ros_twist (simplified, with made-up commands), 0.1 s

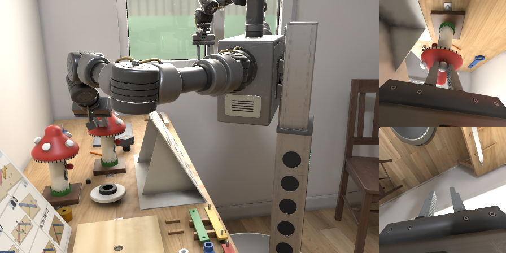R 378 -455 314, 0 0 -100, 96 29 0, 33. L 480 335 193, 22 -68 -70, 95 30 1, 21. Camera -169 1272 518, 33 -90 -30, -94 -34 -1

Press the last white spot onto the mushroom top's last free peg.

right_twist: {linear: {x: -0.002, y: -0.002, z: 0.000}, angular: {x: 0.00, y: 0.00, z: -0.01}}
right_gripper: {position: 0.033}
left_twist: {linear: {x: 0.005, y: -0.025, z: -0.022}, angular: {x: 0.03, y: -0.01, z: 0.03}}
left_gripper: {position: 0.000}
